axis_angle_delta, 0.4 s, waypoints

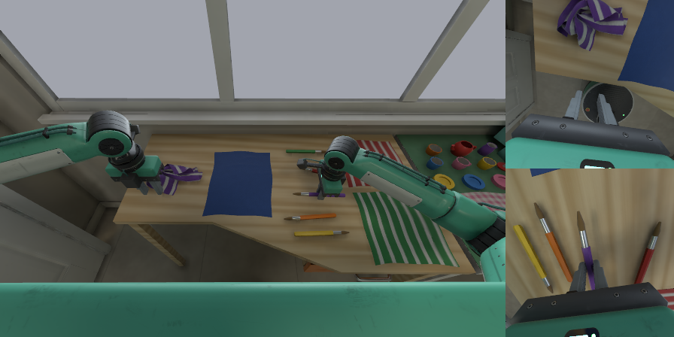R 488 -235 791, 0 0 -100, 100 -3 0, 15. L 430 282 912, 0 0 -100, 0 -100 0, 30. Base. Head 0 52. Camera 129 0 1396, 61 0 -79, 0 -100 0

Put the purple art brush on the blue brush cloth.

right position: 2.4 14.8 1.4; rotation: -0.08 0.01 1.00 1.5; gripper: 1.1
left position: 0.0 0.0 0.0; rotation: -0.72 -0.65 -0.24 0.1
base: 0.0 0.0 0.0
